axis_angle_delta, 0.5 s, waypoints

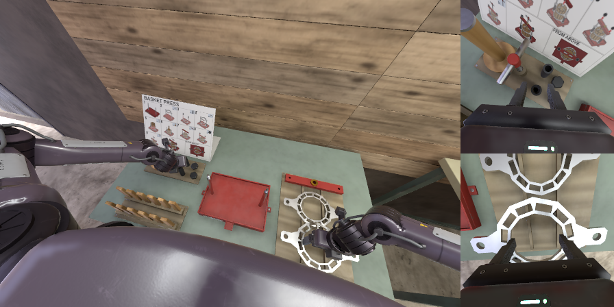R 277 -275 110, 1 1 -100, 0 -100 -1, 90. L 470 376 105, 45 21 -87, 42 -91 0, 42. Base. Camera 124 18 791, 56 15 -82, 26 -97 0

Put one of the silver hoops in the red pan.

right position: 1.6 9.3 7.9; rotation: -0.68 0.73 0.09 0.1; gripper: 11.0
left position: 0.1 0.0 0.0; rotation: -0.87 0.49 -0.10 0.1
base: 0.0 0.0 0.0
